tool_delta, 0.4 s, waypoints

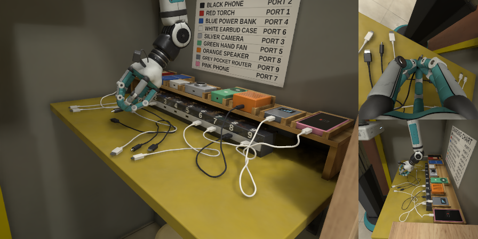R -145 207 676, -55 77 -33, -30 20 93, 8, tips 0 -12 145, 9 -4 144, 7 9 145, -5 11 145, -10 -5 144. Base. Camera 300, 2 34 94, 100 -5 0

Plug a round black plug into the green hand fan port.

R508498474480507526492t500504497i496502497m496495496r502494497l505504497 B500500500
